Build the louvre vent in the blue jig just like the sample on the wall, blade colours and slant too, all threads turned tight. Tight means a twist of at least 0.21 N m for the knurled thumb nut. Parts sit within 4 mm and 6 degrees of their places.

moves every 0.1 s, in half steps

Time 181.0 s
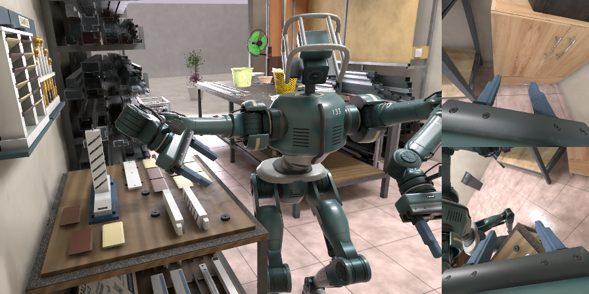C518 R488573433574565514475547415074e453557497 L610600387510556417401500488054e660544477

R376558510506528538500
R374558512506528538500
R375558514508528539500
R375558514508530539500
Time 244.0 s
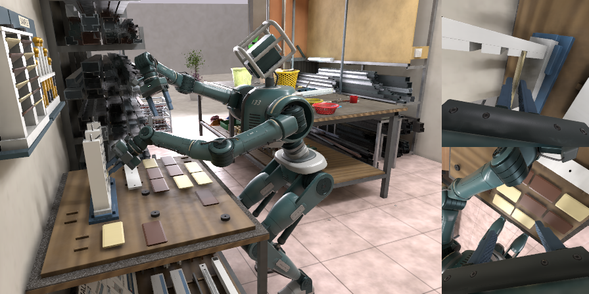C518 R436565575530594483414534538074e453541646 L384608533422557473554582519013e495587519

R462614506504448526500 L517488506
R460618506504444526500 L533478507
R458618506504444526500 L555470500
R458618506504444526500 L573470485
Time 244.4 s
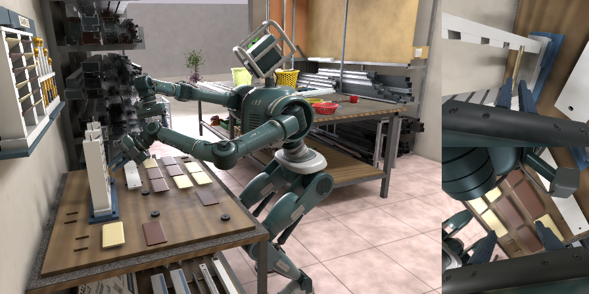C518 R428590576517598495401517501074e450550646 L393603533422557473553582519013e498588514

R460614506504446526500 L587482457
R462608506504450524500 L592496438
R470582502503460518500 L574502441
R480554501502474512500 L550502458
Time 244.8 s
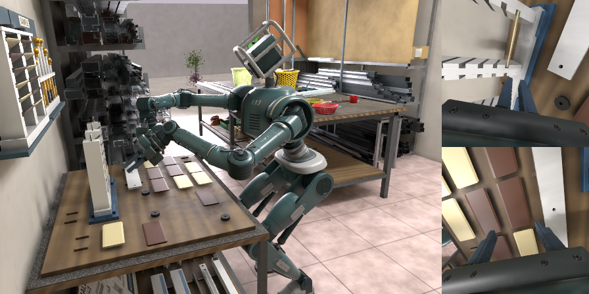C518 R421610577503600500405503469074e448559646 L409601523422557473553582519013e511591499

R490524499499488508500 L525502480e524496474
hold
R500500500500500500500
hold
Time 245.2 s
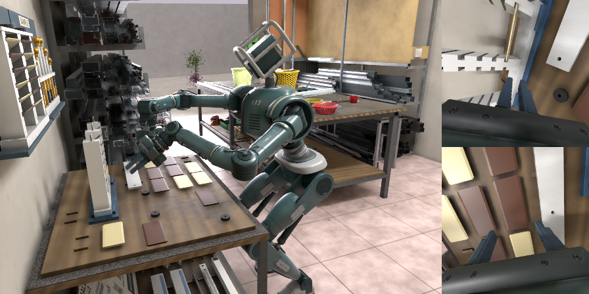C518 R421612577501600500406501466074e448560647 L411601521422557473554582519013e514591496

R500500500
R500502502
R498518502
R498540502500500502500
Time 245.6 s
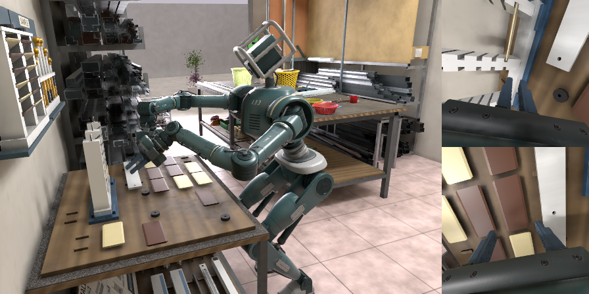C518 R420614577501600501406501466074e448561647 L411601521422557473554582519013e514591496

R496558503 L500500500
R498566502
R498558500
R500542500
